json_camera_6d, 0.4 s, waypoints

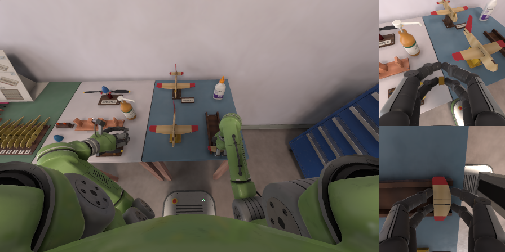R 162 126 725, 0 53 85, 2 85 -53, 33, tips 18 -24 146, 18 24 146, -18 25 147, -18 -25 147. L -298 33 592, 24 -24 94, 95 28 -17, 0, tips 18 6 146, 18 -7 146, -18 -12 147, -18 11 147. Base. Camera 711, 0 -53 -85
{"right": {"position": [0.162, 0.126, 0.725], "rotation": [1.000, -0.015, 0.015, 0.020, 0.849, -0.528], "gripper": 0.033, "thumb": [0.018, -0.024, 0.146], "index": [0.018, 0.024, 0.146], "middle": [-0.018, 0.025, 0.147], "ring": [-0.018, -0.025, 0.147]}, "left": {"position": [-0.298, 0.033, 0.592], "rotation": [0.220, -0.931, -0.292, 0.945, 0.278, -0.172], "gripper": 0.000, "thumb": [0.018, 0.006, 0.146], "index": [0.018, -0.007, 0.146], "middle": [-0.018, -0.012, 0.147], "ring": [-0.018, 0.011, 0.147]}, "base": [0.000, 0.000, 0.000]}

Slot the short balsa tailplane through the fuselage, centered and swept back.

{"right": {"position": [0.162, 0.124, 0.721], "rotation": [1.000, -0.015, 0.015, 0.020, 0.849, -0.528], "gripper": 0.015, "thumb": [0.018, -0.017, 0.145], "index": [0.018, 0.015, 0.143], "middle": [-0.018, 0.015, 0.144], "ring": [-0.018, -0.015, 0.144]}, "left": {"position": [-0.298, 0.033, 0.592], "rotation": [0.220, -0.931, -0.292, 0.945, 0.277, -0.172], "gripper": 0.000, "thumb": [0.018, 0.005, 0.145], "index": [0.018, -0.004, 0.144], "middle": [-0.018, -0.004, 0.144], "ring": [-0.018, 0.004, 0.144]}, "base": [0.000, 0.000, 0.000]}
